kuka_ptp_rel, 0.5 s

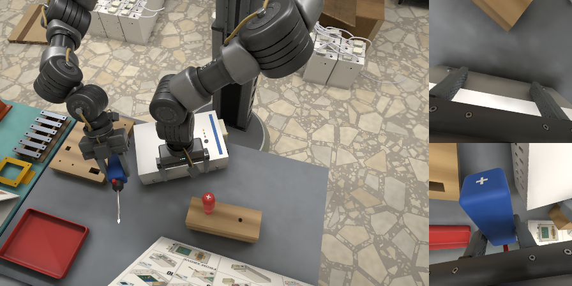R joints 54 16 -54 70 -61 -36 78, 657 -77 95, 38 33 -86, -57 82 7, 42. L joints 87 -1 -127 72 -55 2 22, 568 81 59, 8 6 -99, 58 -81 0, 109. Torso joints 881. Base. Camera 847 284 794, -47 -19 -86, -38 92 0

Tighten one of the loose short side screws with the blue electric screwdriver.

R: PTP_REL {A1 -9.71, A2 12.55, A3 4.39, A4 31.37, A5 -8.40, A6 2.33, A7 20.38}
R: GRIP(31.8)
L: PTP_REL {A1 -0.17, A2 -0.09, A3 -0.08, A4 -0.23, A5 0.08, A6 -0.01, A7 -0.08}
SET_torso({t1 1.4})
